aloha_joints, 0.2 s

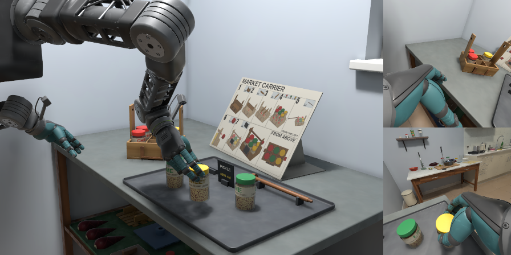R joints 49 90 -98 133 35 -106 -143, 234 -529 110, 36 -53 -77, -83 -56 0, 44, tips 15 17 124, 24 75 125, 6 77 125, -10 40 60. L joints -2 16 -90 122 -51 -98 141, 192 -82 84, 40 -56 -72, -71 -69 15, 96, tips 15 12 123, 21 -106 124, 4 -106 125, -13 -107 122. Torso joints 431. Base. Camera -543 -1120 474, 76 60 -25, 62 -78 0
[-0.037, 0.282, -1.566, 2.130, -0.887, -1.711, 2.455, 1.00, 0.015, 0.012, 0.123, 0.021, -0.106, 0.124, 0.004, -0.106, 0.125, -0.013, -0.107, 0.122, 0.847, 1.572, -1.704, 2.314, 0.619, -1.847, -2.497, 0.46, 0.015, 0.017, 0.124, 0.024, 0.075, 0.125, 0.006, 0.077, 0.125, -0.010, 0.040, 0.060, 0.431, 0.000, 0.000, 0.000]

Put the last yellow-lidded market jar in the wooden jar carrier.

[-0.037, 0.281, -1.565, 2.129, -0.887, -1.711, 2.455, 1.00, 0.015, 0.012, 0.123, 0.021, -0.106, 0.124, 0.004, -0.106, 0.125, -0.013, -0.107, 0.122, 0.877, 1.546, -1.653, 2.342, 0.551, -1.849, -2.644, 0.30, 0.016, 0.037, 0.120, 0.023, 0.064, 0.123, 0.006, 0.066, 0.123, -0.010, 0.041, 0.058, 0.431, 0.000, 0.000, 0.000]
